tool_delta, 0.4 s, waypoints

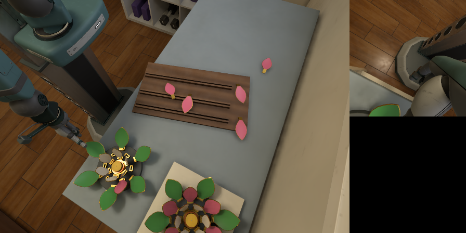R -377 618 173, 46 80 -39, -61 60 52, 71, tips 15 -12 123, 15 104 124, 6 44 74. Base. Camera 710, -4 92 39, 100 4 0

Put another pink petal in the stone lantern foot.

R475454480506481465476t500519497i500487501m500500500
